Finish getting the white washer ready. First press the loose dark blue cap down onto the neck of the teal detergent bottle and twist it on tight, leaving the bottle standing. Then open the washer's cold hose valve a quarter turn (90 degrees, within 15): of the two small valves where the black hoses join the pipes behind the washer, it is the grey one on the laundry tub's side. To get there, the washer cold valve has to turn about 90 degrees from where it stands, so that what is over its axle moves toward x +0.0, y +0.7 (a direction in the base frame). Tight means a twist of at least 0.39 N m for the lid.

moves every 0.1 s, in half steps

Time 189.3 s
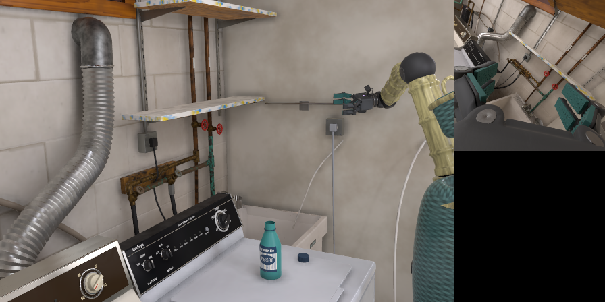C511 R625543761401507490488470595112e667505653

R500500498
R498500498
R494502497
R486508498498498498500
R478516497496498498500e498502504
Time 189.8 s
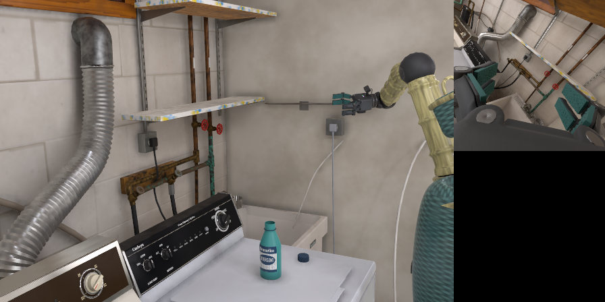C511 R624544761401508489487471595112e666505653

R468524494495498495500e498502502
R463530491495498495500e494502501
R453534488495496493500e490504503
R443542487493496491500e487504505
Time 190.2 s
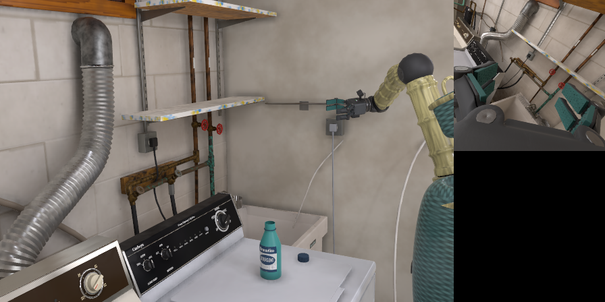C511 R616550759401510486484475596112e665505653

R437550484491496491500e483506504
R430554477491494489500e483506504
R423560471492494487500e481506504
R420566466490494487500e481508504
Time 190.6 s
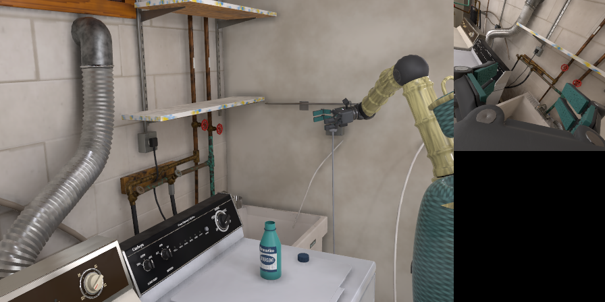C511 R601562755403517482479483596112e662507655

R415574457490492485500e479510506
R411580451490490485500e477510505
R406584442490490483500e475510505
R405588432490490481500e473510505
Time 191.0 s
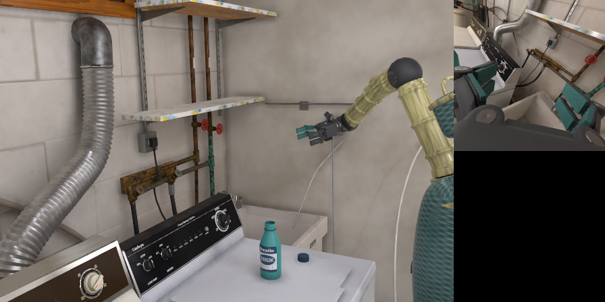C511 R581579745407525473471494595112e657509656

R405590422490488481500e473510503
R406592412492488481500e471512505
R409596402492486479500e471512503
R411596388492486479500e471512503
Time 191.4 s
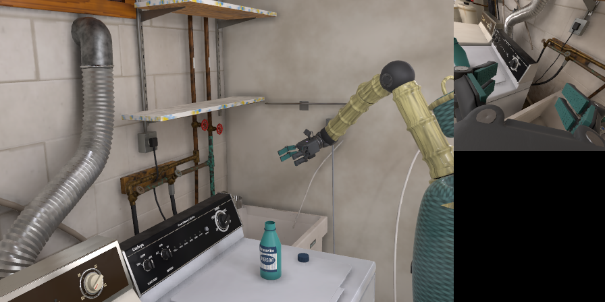C511 R561600727414536463462505592112e651512657

R414596381496486479500e472514501
R417594373500486480500e468512496
R420596363504490484500e465512488
R422596360509496489500e464510480
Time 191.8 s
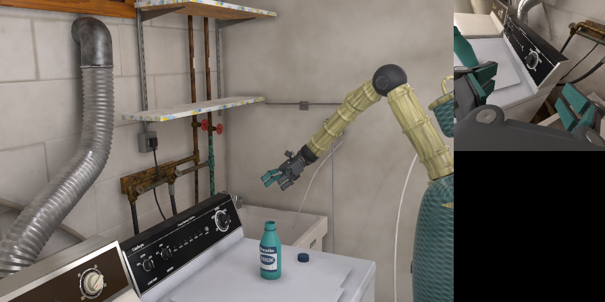C511 R542621700424546455455512588112e644515657

R435594369513504490500e469508476
R448590383516508488500e472506479
R462586395518508486500e478506485
R473580404516508486500e483506494
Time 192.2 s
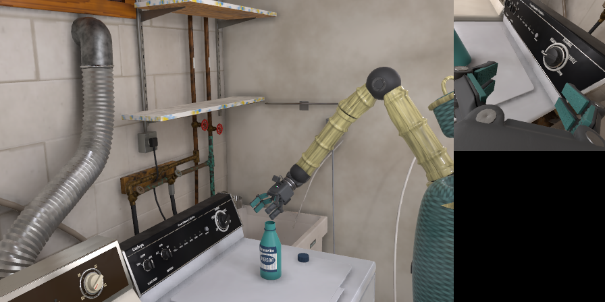C511 R530641675427557463459506591112e638516653

R482572413516510484500e488506499
R492564420516510482500e491508505
R496552435514510482500e496508514
R495536455510514483500e503508529
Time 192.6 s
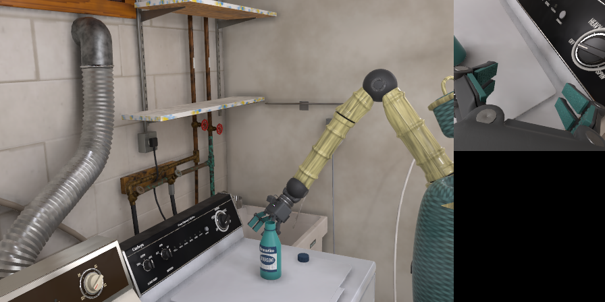C511 R527655658432569475466500594112e636518655

R490518479508518485500e511510542
R488502497508520485500e520512553
R489492509508520487500e525514561
R490486513505522489500e524516565
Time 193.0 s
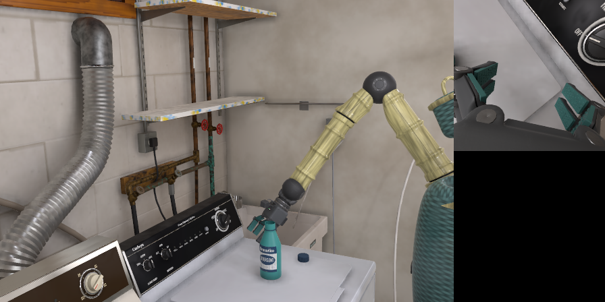C511 R524656656438577489480497598112e639521665

R499490508503522488500e523520563
R506494497504520484500e519524561
R516500482502516482500e513530560
R528510467498512480500e507536561
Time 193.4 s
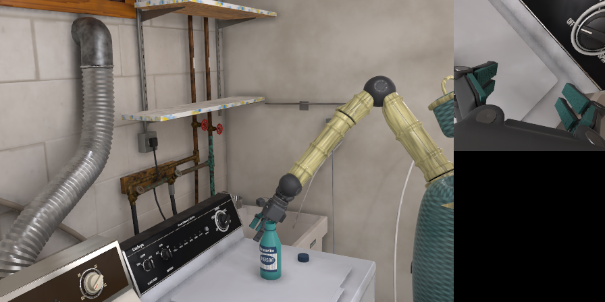C511 R526655655446584500495497600112e643526678

R540518456499508478500e503540561
R546516451497504475500e503544561
R548510453497502475500e503544557
R552504456497502475500e503546557
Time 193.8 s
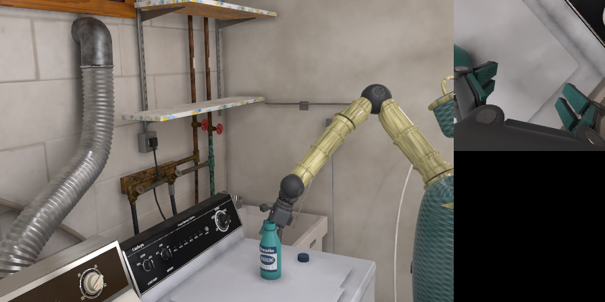C511 R535658646461592501499499600112e644534690

R551498462499500478500e504544553
R550494468499498478500e504542549
R552492472499498478500e505542545
R549488476498498480500e507538541
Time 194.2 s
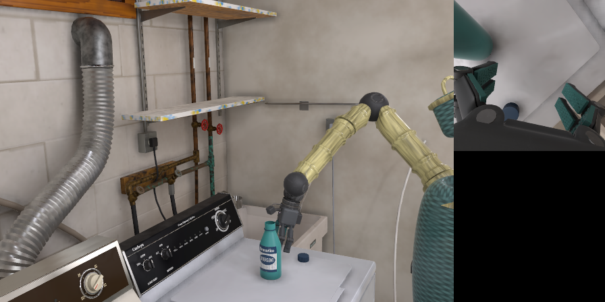C511 R546657639476597500499500600112e645542700

R547486481498498482500e508536537
R542484485500498484500e506534533
R540484489500498484500e506532531
R537484490500498486500e507528527
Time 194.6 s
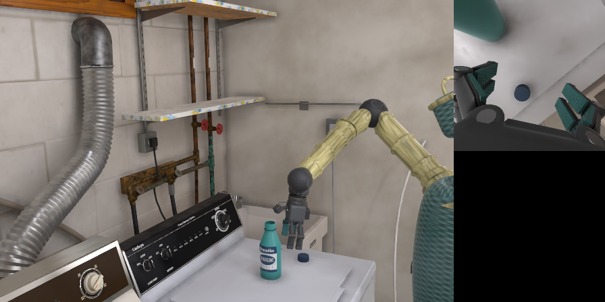C511 R556653635488599500497500600112e647549707

R535484494499496488500e506524521
R531486496501496488500e506522521
R527488497501498490500e504520517
R520488498499498492500e503516512
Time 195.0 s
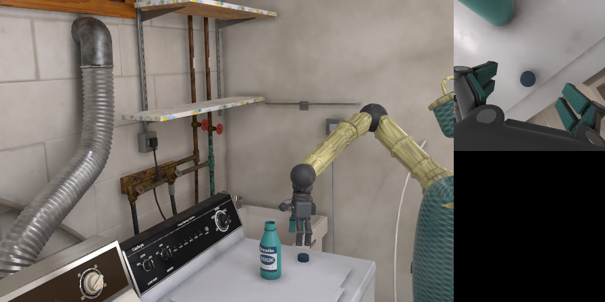C511 R562650635496600500495500600112e649554712

R518490498499498492500e503512510
R514492500e501510506
R508496499500500496500e500508504
hold
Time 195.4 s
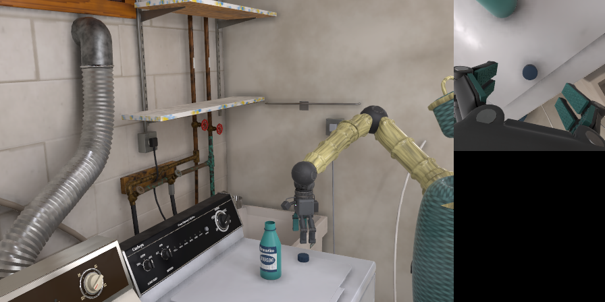C511 R565648635500600500494500600112e650556714

hold
R502524502500500500460
R503550504500500500460
R504562502500500500460
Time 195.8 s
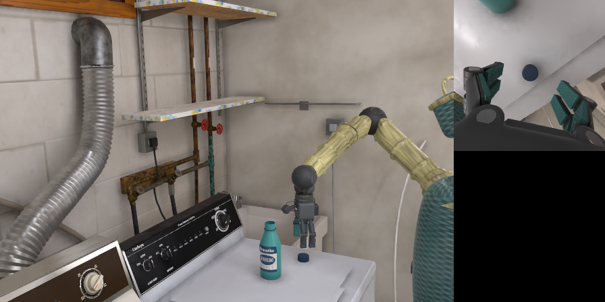C511 R566653635500600500494500600086e648558714

R502560500e479524506
R500548498e481524506
R500534500
R500520500
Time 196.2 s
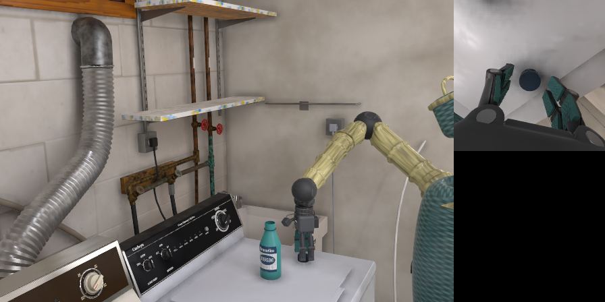C511 R566664635500600500494500600067e644562715

R500508500
hold
hold
hold
R500500498500500500460
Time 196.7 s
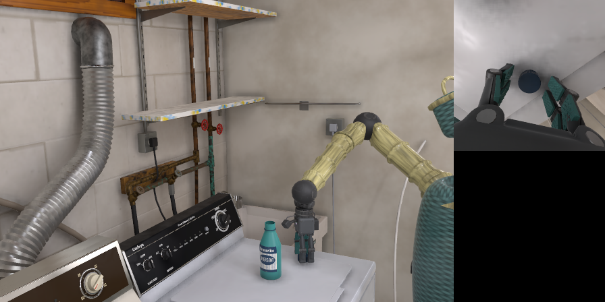C511 R566665635500600500494500600067e644563715

R500500498500500500460
R500500500500500500460
R500498500500500500460
R500498500500500500490
